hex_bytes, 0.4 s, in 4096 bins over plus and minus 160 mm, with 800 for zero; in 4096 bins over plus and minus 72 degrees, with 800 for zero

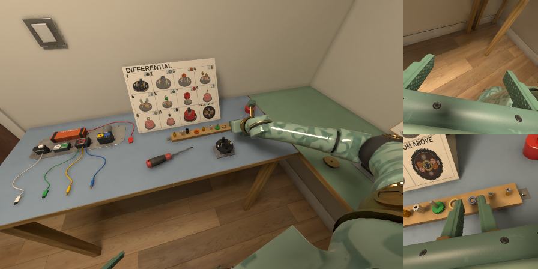R 152 469 543, -23 58 78, 96 1 27, 23. L -212 626 40, 45 52 73, 88 -9 -47, 110. Base. Camera 1324, 0 71 71, 100 0 0

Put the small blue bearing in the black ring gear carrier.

7D580595B800800800CB8800800800800800800000800800800
